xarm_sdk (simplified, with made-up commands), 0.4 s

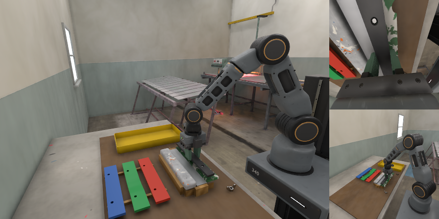R 412 -174 991, 0 0 -100, -100 -1 0, 30. Base. Camera 746 401 1404, -33 -89 -30, -93 36 -3
arm.set_servo_cartesian([411.6, -174.4, 990.8, -179.9, 0.0, -89.6])
arm.set_gripper_position(273)
base.move(0.0, 0.0, 0.0)

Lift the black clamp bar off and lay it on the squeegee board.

arm.set_servo_cartesian([374.7, -174.7, 1009.0, -180.0, 0.1, -89.6])
arm.set_gripper_position(221)
base.move(-0.1, 0.0, 0.0)
